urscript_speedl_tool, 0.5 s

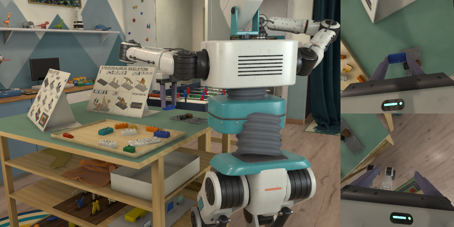R 435 161 1579, 0 100 0, 98 0 18, 128. L -13 311 1631, -1 100 0, 74 1 68, 62. Base. Camera 394, 0 22 98, 100 2 0

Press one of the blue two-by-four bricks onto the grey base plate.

speedl(in_tool([0.000, 0.000, 0.000, 0.00, 0.00, 0.00]), a=5) # right
rq_move(0) # right
speedl(in_tool([-0.036, 0.109, 0.038, 0.01, 0.00, -0.20]), a=5) # left
rq_move(153) # left
set_base([0.000, 0.000, 0.000])
